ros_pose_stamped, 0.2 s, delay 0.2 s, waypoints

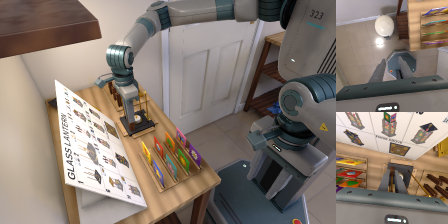R 594 -330 84, 1 1 -100, 7 -100 -1, 17. L 407 141 178, 0 0 -100, 6 -100 0, 46. Base. Camera 719 265 630, -33 -67 -66, -90 45 -1
right_pose: {position: {x: 0.5941, y: -0.3304, z: 0.0836}, orientation: {x: -0.999, y: -0.034, z: -0.004, w: 0.007}}
right_gripper: {position: 0.0172}
left_pose: {position: {x: 0.4067, y: 0.1411, z: 0.1783}, orientation: {x: -0.999, y: -0.032, z: 0.001, w: 0.002}}
left_gripper: {position: 0.0455}
base: {forward: 0.0000, left: 0.0000, turn_left: 0.000}

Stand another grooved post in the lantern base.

right_pose: {position: {x: 0.5944, y: -0.3306, z: 0.0821}, orientation: {x: -0.999, y: -0.034, z: -0.002, w: 0.000}}
right_gripper: {position: 0.0362}
left_pose: {position: {x: 0.4065, y: 0.1407, z: 0.1782}, orientation: {x: -1.000, y: -0.030, z: -0.004, w: 0.001}}
base: {forward: -0.0002, left: 0.0002, turn_left: 0.000}
